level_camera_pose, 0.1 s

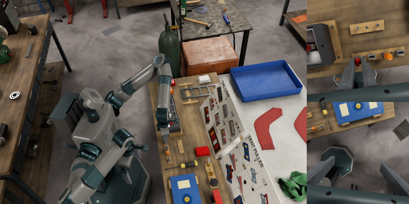R -226 1195 639, 0 100 0, -27 0 -96, 128. L -82 1489 992, 0 100 0, 12 0 -99, 18. Base. Camera 1541, -8 75 66, 99 11 0
R443799410500600500473500404128 L480872498500600500512500401018 B500500500

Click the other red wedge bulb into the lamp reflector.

L480860501500600499512499401000
